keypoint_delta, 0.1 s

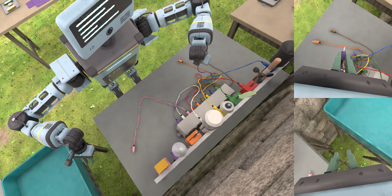R -452 836 9, -1 87 -49, -100 -1 1, 26. L 209 784 576, 28 86 42, 84 0 -55, 13. Base. Camera 972, -14 90 40, 99 16 0

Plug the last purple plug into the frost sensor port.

R499499500501500499501500499 L458484455506502484534502478 B500500500
